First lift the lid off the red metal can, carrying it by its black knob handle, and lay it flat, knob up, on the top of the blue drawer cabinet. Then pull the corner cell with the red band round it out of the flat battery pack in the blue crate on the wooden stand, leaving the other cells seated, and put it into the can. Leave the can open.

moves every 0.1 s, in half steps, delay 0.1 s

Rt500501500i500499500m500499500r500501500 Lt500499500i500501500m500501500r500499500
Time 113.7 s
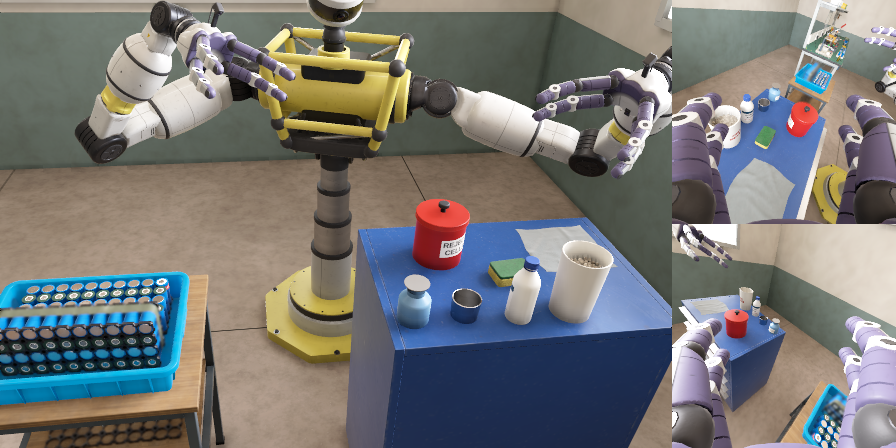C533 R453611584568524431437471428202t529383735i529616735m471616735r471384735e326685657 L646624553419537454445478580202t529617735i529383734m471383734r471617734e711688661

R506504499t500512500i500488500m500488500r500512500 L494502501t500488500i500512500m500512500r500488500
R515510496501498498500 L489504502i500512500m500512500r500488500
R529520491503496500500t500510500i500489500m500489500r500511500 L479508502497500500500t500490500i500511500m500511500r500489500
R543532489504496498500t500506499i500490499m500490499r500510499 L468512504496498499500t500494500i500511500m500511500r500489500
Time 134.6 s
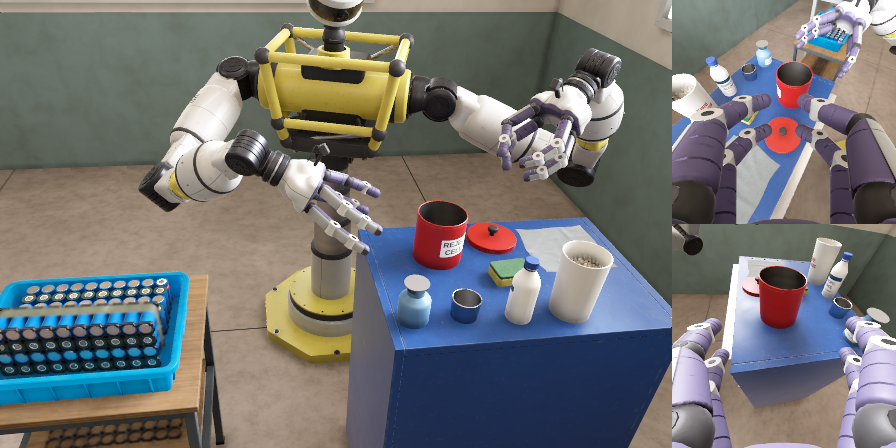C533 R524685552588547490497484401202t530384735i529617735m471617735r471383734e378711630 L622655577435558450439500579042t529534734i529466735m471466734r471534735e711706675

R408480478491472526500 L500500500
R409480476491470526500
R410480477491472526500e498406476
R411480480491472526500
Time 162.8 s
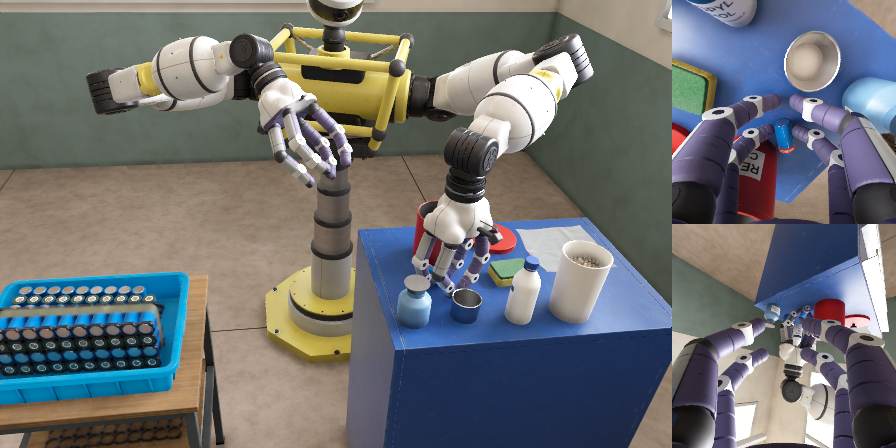C533 R500652555555564447557518581060t530457735i529542735m471543735r471458735e350639637 L574705517500600500418500443013t529521733i529483733m471472734r471527734e647602607

Lt500475489i500533482m500537483r500463483
Lt500483492i500525487m500536484r500465484
Lt500489495i500517492m500529488r500472489
Lt500495498i500509496m500521492r500480493
Lt500501500i500501499m500513495r500488496
Lt500507502i500492503m500505499r500496499
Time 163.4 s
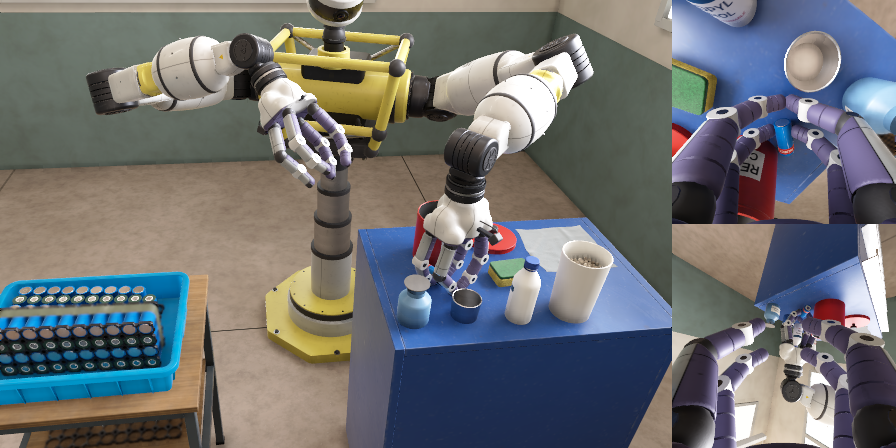C533 R500652555555564447557518581060t530457735i529542735m471543735r471458735e350639637 L574705517500600500418500443000t529512730i529492729m471474733r471525733e647602607

Lt500510503i500488504m500499500r500501500
hold
Lt500494498i500508497m500514495r500486496
Lt500480492i500526488m500529488r500471489
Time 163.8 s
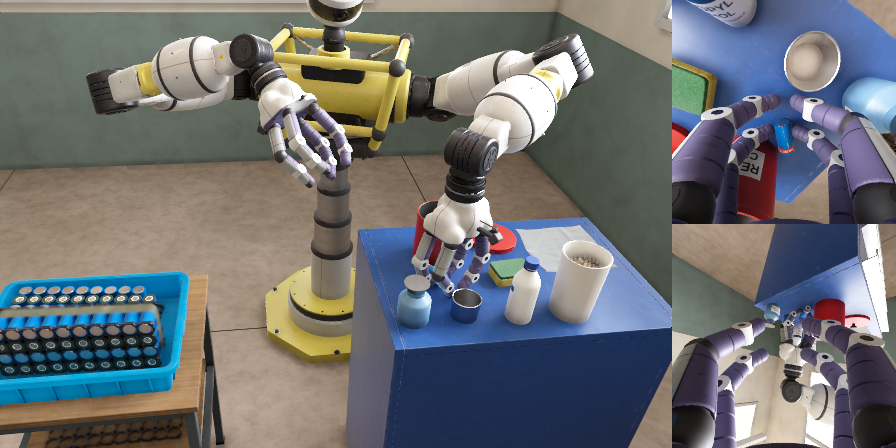C533 R500652555555564447557518581060t530457735i529542735m471543735r471458735e350639637 L574705517500600500418500443015t529522733i529482733m471472734r471527733e647602607

Lt500475489i500534483m500537484r500464484
Lt500483492i500524487m500536484r500465484
Lt500489495i500516492m500529488r500472488
Lt500496497i500508496m500521492r500480492
Lt500501500i500500499m500513496r500488496
Lt500507502i500492503m500505499r500496499
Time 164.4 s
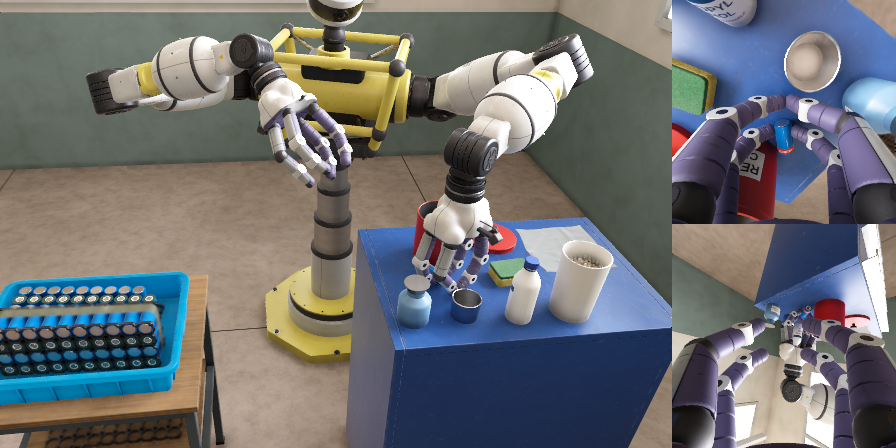C533 R500652555555564447557518581060t530457735i529542735m471543735r471458735e350639637 L574705517500600500418500443000t529513730i529493729m471474733r471525733e647602607

Lt500510503i500487505m500499500r500501500
Lt500508503
Lt500494498i500507497m500514495r500486495
Lt500480492i500527487m500529488r500471488
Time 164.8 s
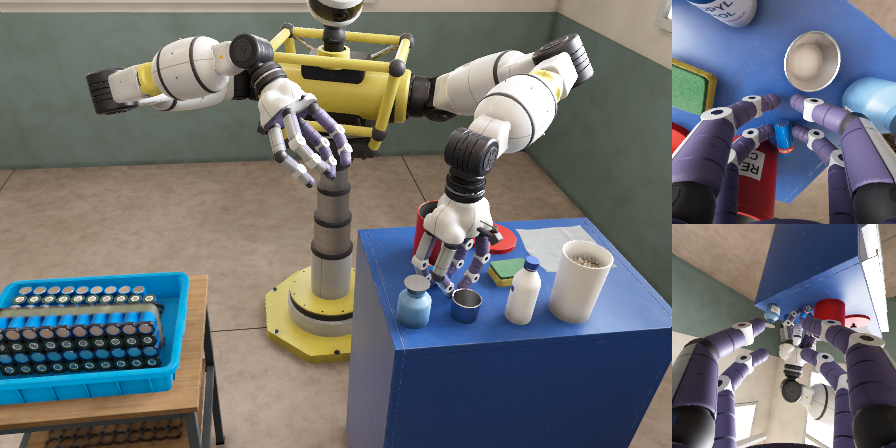C533 R500652555555564447557518581060t530457735i529542735m471543735r471458735e350639637 L574705517500600500418500443015t529522733i529482733m471472734r471527733e647602607

Lt500475489i500535483m500537484r500464484
Lt500483492i500524487
Lt500490495i500516492m500529488r500472488
Lt500496498i500508497m500521493r500480493
Lt500501500i500499500m500513496r500488496
Lt500507502i500491503m500504498r500496499
Lt500510503i500487505m500499500r500501501
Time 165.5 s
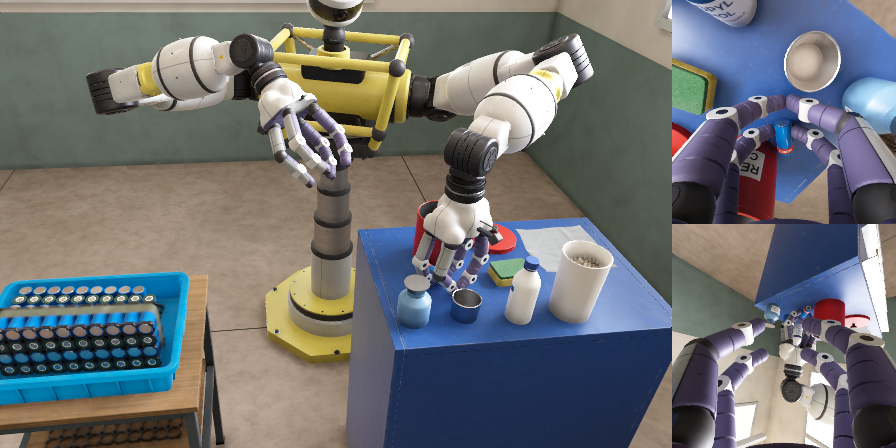C533 R500652555555564447557518581060t530457735i529542735m471543735r471458735e350639637 L574705517500600500418500443000t529514730i529492729m471473733r471525733e647602607

Lt500507503i500490504m500500499
Lt500495499i500506498m500511496r500489496
Lt500482493i500524489m500526490r500474489
Lt500475488i500535482m500536484r500463483
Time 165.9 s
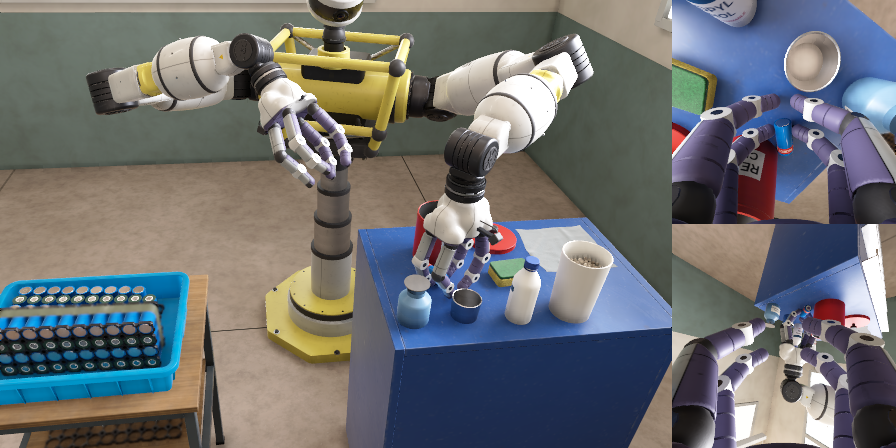C533 R500652555555564447557518581060t530457735i529542735m471543735r471458735e350639637 L574705517500600500418500443013t529521733i529482732m471473733r471526734e647602607

Lt500482492i500526487r500465484
Lt500488495i500518492m500530488r500471488
Lt500494497i500510496m500522492r500478492
Lt500500499i500502499m500514495r500486495
Lt500505502i500494503m500506499r500494499
Lt500509504i500487505m500500501r500501501
